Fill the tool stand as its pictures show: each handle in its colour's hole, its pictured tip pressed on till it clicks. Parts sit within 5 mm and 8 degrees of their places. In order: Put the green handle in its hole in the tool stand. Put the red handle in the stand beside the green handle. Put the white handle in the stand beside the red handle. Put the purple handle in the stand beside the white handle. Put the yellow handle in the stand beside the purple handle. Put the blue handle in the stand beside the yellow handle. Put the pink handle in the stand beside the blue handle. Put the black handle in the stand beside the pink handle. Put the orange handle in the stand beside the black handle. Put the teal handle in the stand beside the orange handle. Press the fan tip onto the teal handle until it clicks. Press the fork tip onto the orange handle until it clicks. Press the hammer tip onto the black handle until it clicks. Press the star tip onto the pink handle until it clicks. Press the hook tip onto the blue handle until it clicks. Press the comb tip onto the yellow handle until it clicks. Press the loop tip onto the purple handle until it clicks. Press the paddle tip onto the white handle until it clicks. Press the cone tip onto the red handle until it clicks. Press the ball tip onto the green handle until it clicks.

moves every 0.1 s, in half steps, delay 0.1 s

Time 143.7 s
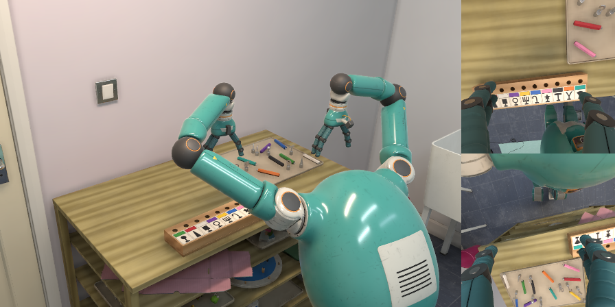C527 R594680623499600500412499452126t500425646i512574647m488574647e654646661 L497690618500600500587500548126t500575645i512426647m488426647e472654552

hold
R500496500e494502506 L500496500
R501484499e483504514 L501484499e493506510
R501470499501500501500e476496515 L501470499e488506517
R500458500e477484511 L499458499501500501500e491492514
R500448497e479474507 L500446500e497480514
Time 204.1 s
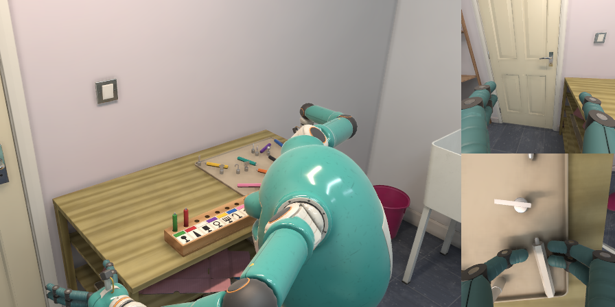C527 R592745723501600501582498557026t500478630i512521630m488521631e611674652 L414695465426506567567507574126t500575645i512426647m488426647e508647396

R500506500t500505500m500495500
R500504500t500503500i500495500m500495500
R498504499t500503500i500495500m500495500
Ri500495500m500495500
R498504499t500503500i500495500m500495500
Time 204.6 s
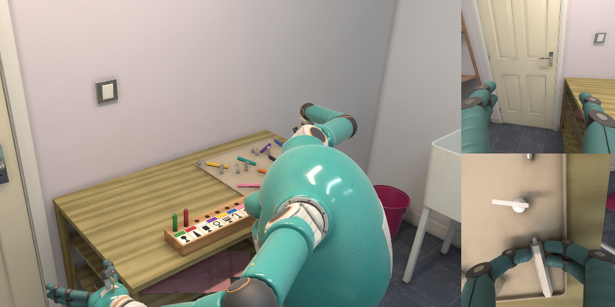C527 R592745723501600501582499557015t500484630i512515631m488517631e611674652 L414695465426506567567507574126t500575645i512426647m488426647e508647396

Rt500499500i500495500m500499500
R500502500t500502498i500498499m500498499
Rt500508494i500495496m500494496
R500504500t500514491i500491494m500490494
hold
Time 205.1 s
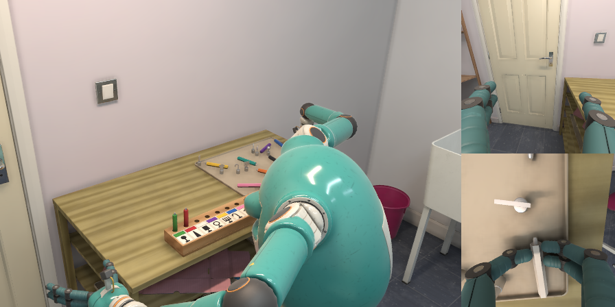C527 R592745723501600500582499557011t500485629i512512630m488514630e611674652 L414695465426506567567507574126t500575645i512426647m488426647e508647396

Rt500510495i500492497m500492497
Rt500507497i500494498m500494498
Rt500505498i500496499m500496499
Rt500502499i500498499m500498499
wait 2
R500486500
R500470500
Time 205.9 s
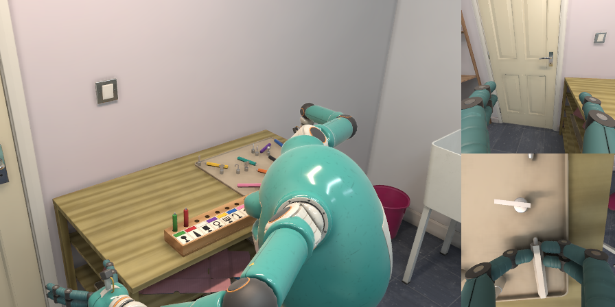C527 R592744723500600500582500557010t500485629i512512630m488513630e611674652 L414695465426506567567507574126t500575645i512426647m488426647e508647396

R499454502m500498500
R500444500t500503499i500497499
R498448499m500498500
R500460500t500504499i500496499m500497499
R500480500t500505498i500495498m500496498
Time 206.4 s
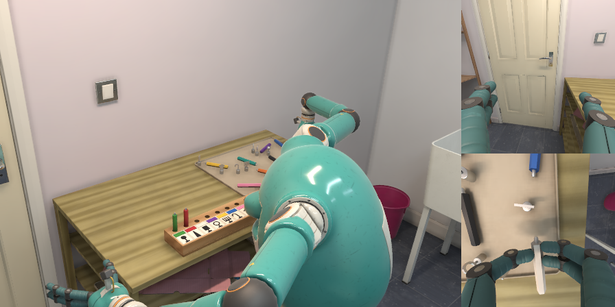C527 R592731723500600500582500557009t500486629i512512630m488513630e613667652 L414695465426506567567507574126t500575645i512426647m488426647e508647396

R500494500
Rt500506497i500494497m500495498
Rt500507497
Rt500507496i500493497m500495498
B497496499
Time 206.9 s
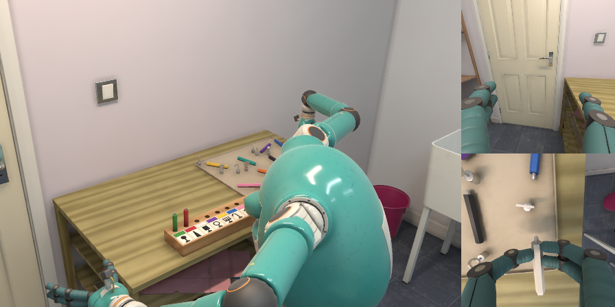C527 R592731723500600500582500557009t500486630i512512630m488512630e613667652 L414695465426506567567507574126t500575645i512426647m488426647e508647396

Rt500508495i500492496m500494497 B491489497
B486481495
B481474494
Rt500510494i500491495m500493496 B478470493
B477469493
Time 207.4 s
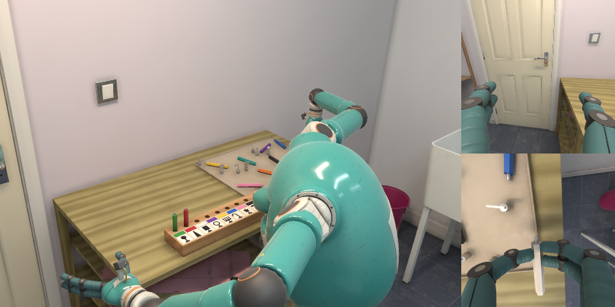C527 R605731732500600500583500555008t500486630i512511630m488512630e625667660 L422695477427506569569507572126t500575645i512426647m488426647e516647406

B477470493
Rt500511493i500490494m500492496 B480473493
B484479494
B489486496
Rt500513492i500489494m500491496 B495494499
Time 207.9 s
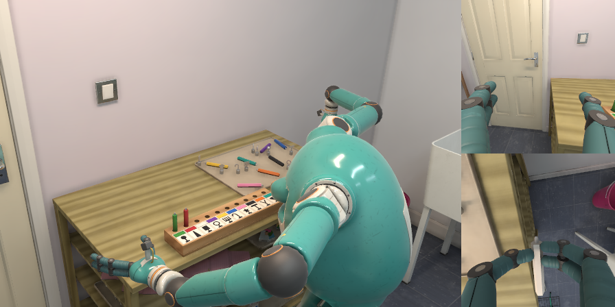C527 R622731742500600500584500554008t500486630i512511630m488512630e640667670 L434695492429506570570507571126t500575645i512426647m488426647e525647418

hold
hold
Rt500514491i500488493m500490495
hold
Rt500514490i500487492m500489494
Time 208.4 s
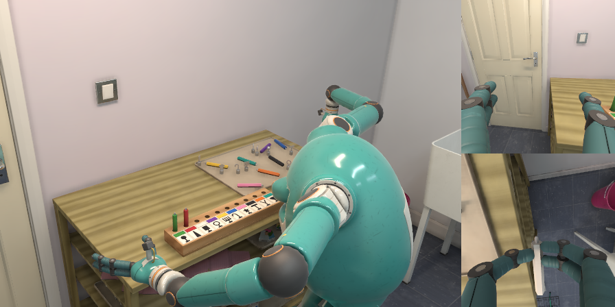C527 R622731742500600500584500554008t500487630i512511630m488512631e640667670 L433695492429506570570507571126t500575645i512426647m488426647e525647418

hold
hold
R497498498
R493498496500498500500
R488496490502496501500
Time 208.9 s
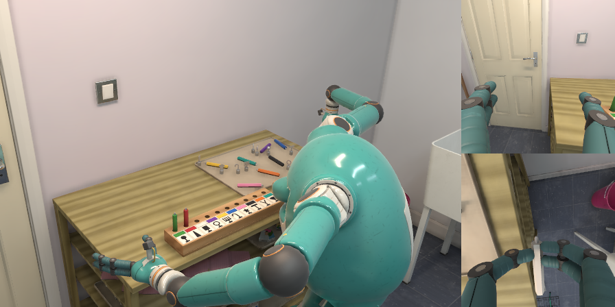C527 R621730742500600500584500554008t500487630i512511630m488511631e640667670 L433695492429506570570507571126t500575645i512426647m488426647e525647418

R481492485502496501500
R473490483502492501500
R467490481501490503500
R460486474502488504500e513514487
R452482464502488504500e515520484
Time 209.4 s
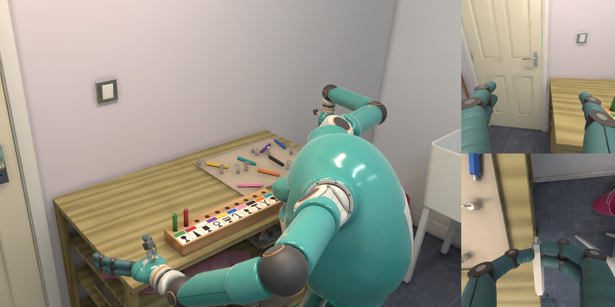C527 R613728737498600502580500561008t500487630i512511630m488511631e644667667 L433695492429506570570507571126t500575645i512426647m488426647e525647418

R442482458504484505500
R431484456505480508500
R421484449504478509500
R415484441505478510500
R407482434506476513500
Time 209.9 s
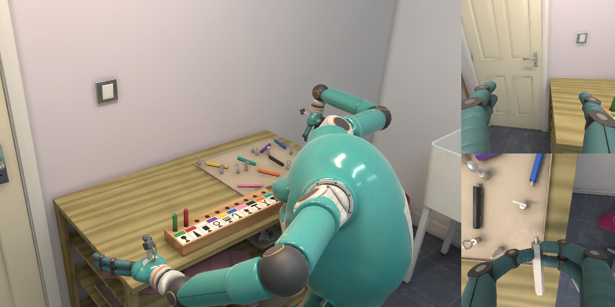C527 R593723724491599506567501574008t500487630i512511630m488511631e647670664 L433695492429506570570507571126t500575645i512426647m488426647e525647418

R400482429504472517500
R396484424503472518500
R396484422504472519500
R394484418503470521500
R391484414502470523500
